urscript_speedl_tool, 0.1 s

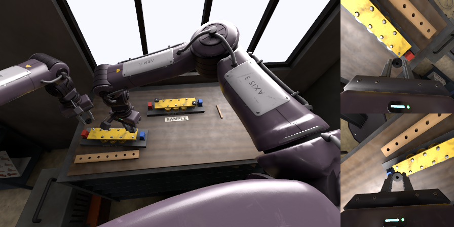R -176 528 322, 0 100 0, -93 0 37, 26. L -387 527 371, 0 100 0, -79 0 -61, 28. Base. Camera 661, 0 79 61, 100 0 0

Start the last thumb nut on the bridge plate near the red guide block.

speedl(in_tool([0.006, 0.004, -0.001, 0.00, 0.00, 0.00]), a=5) # right
rq_move(255) # right
speedl(in_tool([0.000, 0.007, 0.000, 0.00, 0.00, 0.00]), a=5) # left
rq_move(255) # left
set_base([0.000, 0.000, 0.00])
